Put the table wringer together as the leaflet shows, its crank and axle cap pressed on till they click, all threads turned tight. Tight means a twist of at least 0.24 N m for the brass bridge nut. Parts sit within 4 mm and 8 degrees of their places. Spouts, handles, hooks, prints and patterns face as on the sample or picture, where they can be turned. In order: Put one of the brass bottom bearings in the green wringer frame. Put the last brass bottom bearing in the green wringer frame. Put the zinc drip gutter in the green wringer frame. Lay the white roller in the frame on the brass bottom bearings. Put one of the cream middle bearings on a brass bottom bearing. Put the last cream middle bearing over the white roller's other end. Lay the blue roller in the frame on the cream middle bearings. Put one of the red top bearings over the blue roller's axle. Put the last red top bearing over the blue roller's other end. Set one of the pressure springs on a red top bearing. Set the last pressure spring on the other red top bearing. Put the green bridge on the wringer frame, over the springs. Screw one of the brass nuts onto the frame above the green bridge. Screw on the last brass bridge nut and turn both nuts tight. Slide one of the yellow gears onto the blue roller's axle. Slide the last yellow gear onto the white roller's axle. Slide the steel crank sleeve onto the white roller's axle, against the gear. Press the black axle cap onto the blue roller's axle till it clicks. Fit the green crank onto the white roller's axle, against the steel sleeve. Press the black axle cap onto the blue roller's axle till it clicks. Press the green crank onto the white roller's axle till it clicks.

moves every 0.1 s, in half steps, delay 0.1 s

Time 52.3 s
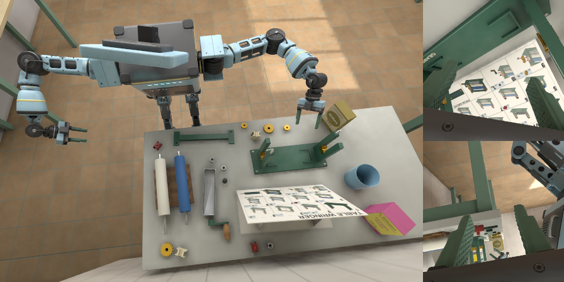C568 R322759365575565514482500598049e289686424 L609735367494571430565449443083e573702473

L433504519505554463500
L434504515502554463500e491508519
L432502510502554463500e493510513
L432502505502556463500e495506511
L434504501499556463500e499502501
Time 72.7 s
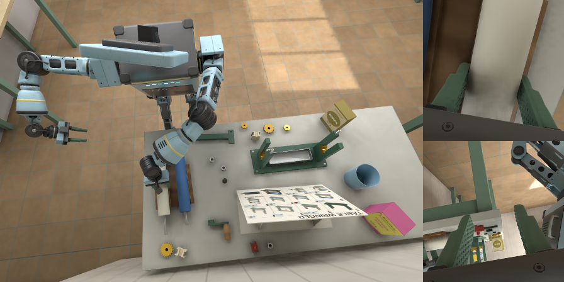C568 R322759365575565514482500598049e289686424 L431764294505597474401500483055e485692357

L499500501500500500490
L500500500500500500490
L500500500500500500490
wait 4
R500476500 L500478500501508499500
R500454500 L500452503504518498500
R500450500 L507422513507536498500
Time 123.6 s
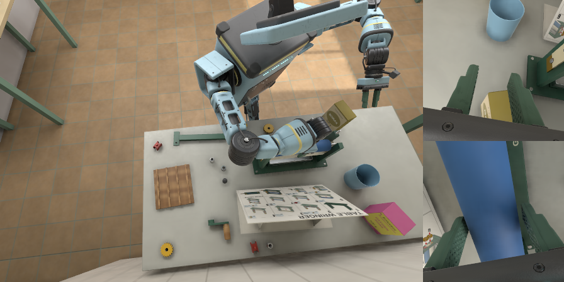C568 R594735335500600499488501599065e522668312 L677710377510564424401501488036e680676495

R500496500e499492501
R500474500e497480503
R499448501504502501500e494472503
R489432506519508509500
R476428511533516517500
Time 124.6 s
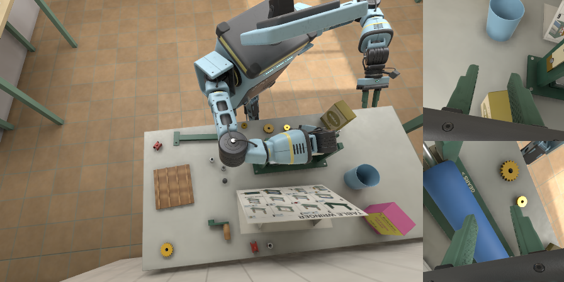C568 R577712340483585550522454586035e510667310 L677710376510564424401501488036e680677495

R433466516549534533500
R431468515546534533500e433520495
R431470515545534534500e428518498
R434470515543536536500e421520502
R435476513543536536500e415526505
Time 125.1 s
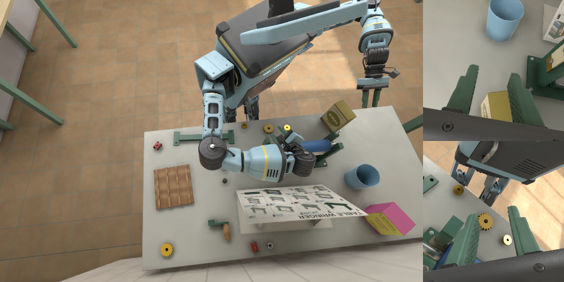C568 R559703345486549586563437546035e491673309 L677710376510564424401501488036e680676495

R435478510541536536500e408524513
R437484509541536536500e407524520
R438486507539536537500
R438492507539536540500
R438496505538536539500
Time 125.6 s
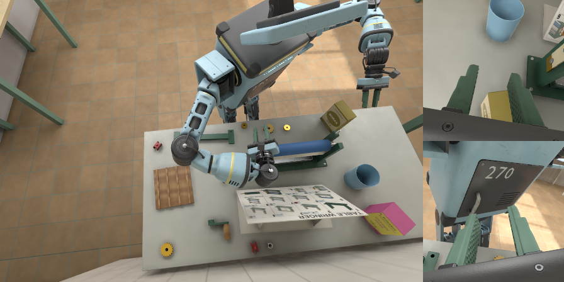C568 R542699348509511599590456497035e465679316 L677710376510564424401501488036e680676495

R438498505538536539500
R438502505537536540500
R438504502537536540500
R439508500535536541500
R439514500535534541500
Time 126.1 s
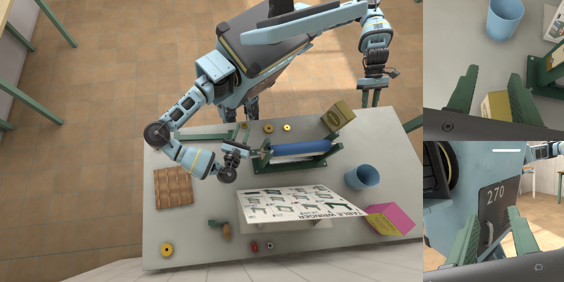C568 R525699349544487589590499456035e437684336 L677710376510564424401501488036e680676495

R439518500535534541500
R439518498534534543500e430500612
R439520498534534543500
R438524499534534543500
R436528498534534546500
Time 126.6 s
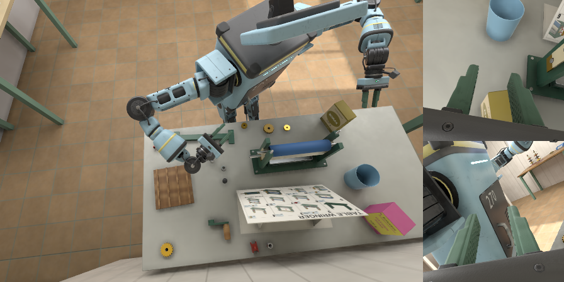C568 R508705349576485563561549438035e420682367 L677710376510564424401501488036e680677495

R436530498532534544500e476460601
R433532498532534544500e486454594
R433534498531534546500e495446581
R432536496531534546500e503440569
R431538498531532546500e510436556
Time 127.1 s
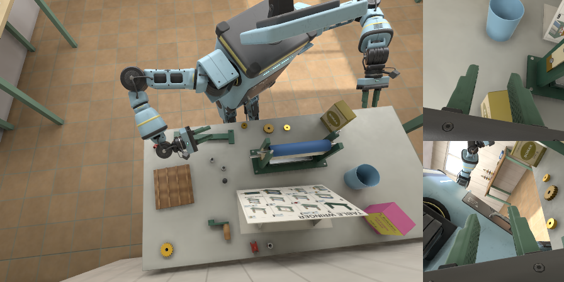C568 R490714348594507533512584447035e417668391 L677710377510564424401501488036e680676495

R429542499531534546500e516434548
R426544499530534547500e519434538
R424544499528534549500e522434526
R424546499528534549500e523436516
R422548501527534547500e526440508
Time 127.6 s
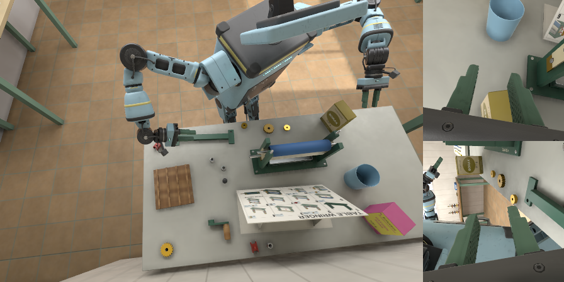C568 R469726349590543509460589478035e423650400 L677710377510564424401501488036e680676495

R421550502525534549500e531432485
R418552502524534550500e536428468
R415552502523536552500e537432452
R414554504521534553500e538442442
R412554505519534553500
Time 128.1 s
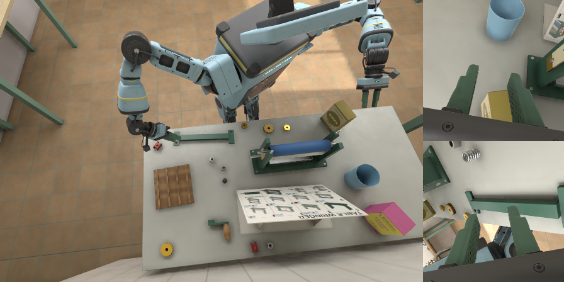C568 R446740350561579498422561516035e432633391 L677710377510564424401501488036e680676495

R411554507516534553500e531468438
R408552507514534555500e530476424
R410554508514532555500
R417552507511528552500
R441550505507522542500
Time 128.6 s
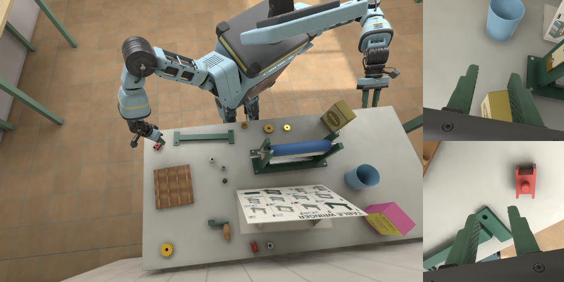C568 R422754353515599499413514547035e438629371 L677710376510564424401501488036e680676495

R468542502504516531500
R489524500502508518500
R497508500
R501502501499500501500
hold
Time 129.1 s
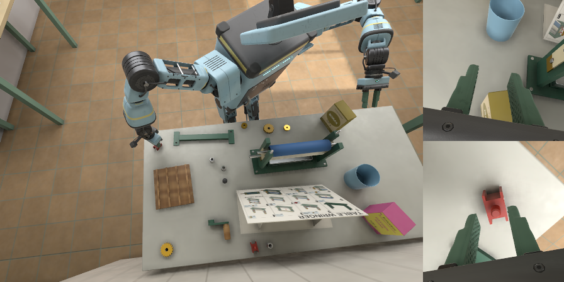C568 R417759353499600500416499554035e439631364 L677710376510564424401501488036e680676495

hold
R500514500
R497528503
R497528503
R499518501
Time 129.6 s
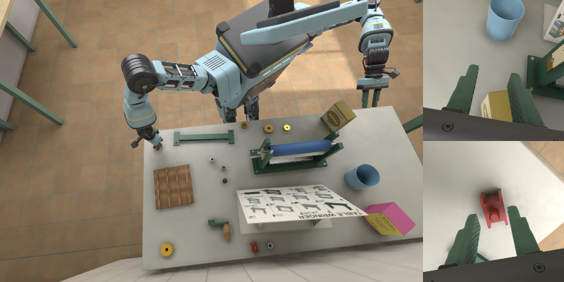C568 R417764354500600500416500554035e437635363 L677710376510564424401501488036e680676495

R500508500
hold
hold
R500500500501500499494
hold
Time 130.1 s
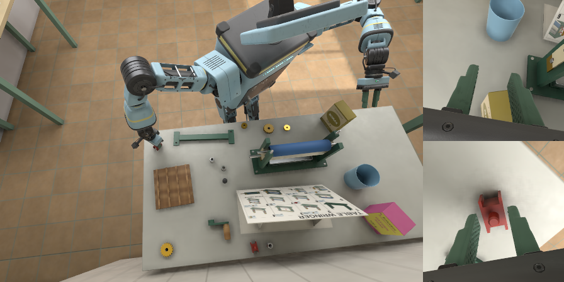C568 R417765354500600500416500554033e436636363 L677710376510564424401501488036e680676495

hold
R500500500500500500494
hold
R500500500500500500494
hold
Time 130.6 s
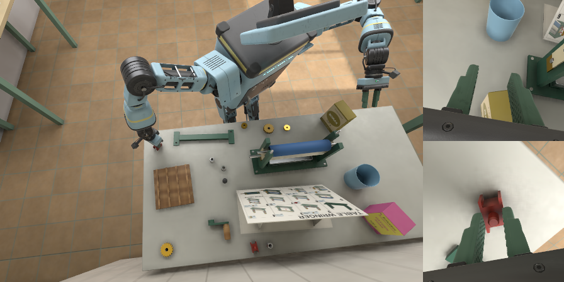C568 R417765354500600500416500554017e436636362 L677710376510564424401501488036e680676495

R501500501500500500494
hold
R500500500500500500496
hold
R500500500500500500496
hold
R500500500
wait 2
